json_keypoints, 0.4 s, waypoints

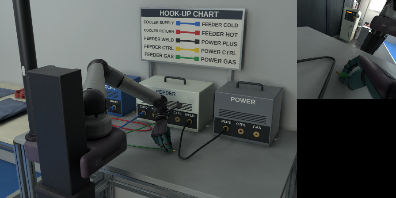R 456 -111 837, -4 -39 -92, -99 -13 10, 13, tips 16 34 124, 24 61 125, 6 61 125, -10 41 57, -22 41 51. Base. Camera -824 -765 1547, 82 49 -31, 51 -86 -2
{"arm": {"points": [460.6, -63.6, 947.2, 472.2, -108.9, 835.4, 440.0, -113.2, 838.6], "thumb": [15.7, 33.5, 124.2], "index": [24.0, 61.0, 124.9], "middle": [6.5, 61.3, 125.4], "ring": [-10.2, 41.1, 57.1], "little": [-21.5, 41.0, 51.5]}, "base": [0.0, 0.0, 0.000]}

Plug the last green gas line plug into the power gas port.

{"arm": {"points": [460.9, -64.6, 956.7, 466.9, -110.4, 845.5, 447.1, -113.1, 847.4], "thumb": [16.8, 50.3, 118.3], "index": [22.0, 53.1, 121.8], "middle": [5.8, 51.3, 121.4], "ring": [-10.1, 43.1, 55.5], "little": [-21.2, 41.0, 51.3]}, "base": [-0.1, 0.2, 0.000]}
